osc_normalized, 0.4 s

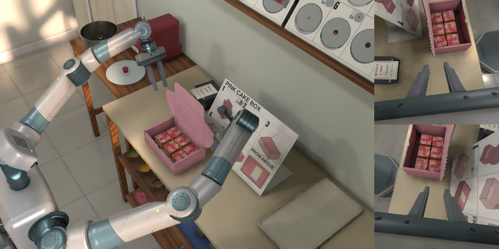R 747 -213 1002, -2 47 -88, 100 1 -1, 39. L 751 211 1010, -1 -47 -88, -100 -1 1, 39. Base. Camera 58 -981 2156, 40 57 -71, 82 -58 0

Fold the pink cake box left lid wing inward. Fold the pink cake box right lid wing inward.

[0.028, 0.008, -0.005, 0.000, 0.002, 0.006, 0.39, 0.014, -0.007, -0.024, 0.000, 0.000, 0.000, 0.39, 0.000, 0.000, 0.000]
